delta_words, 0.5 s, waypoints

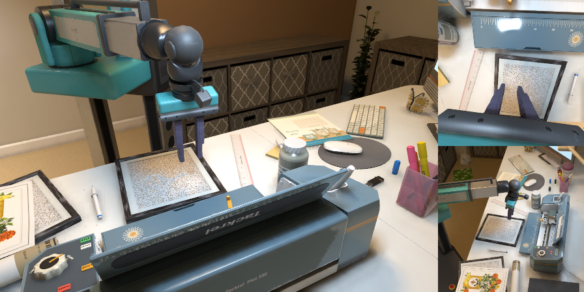R -84 379 648, -5 99 15, -94 0 -33, 34. Camera 473, -2 49 87, 100 3 0

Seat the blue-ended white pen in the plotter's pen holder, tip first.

R left 181 down 21 near 74 tipaway 3 ccw 7 tipleft 1
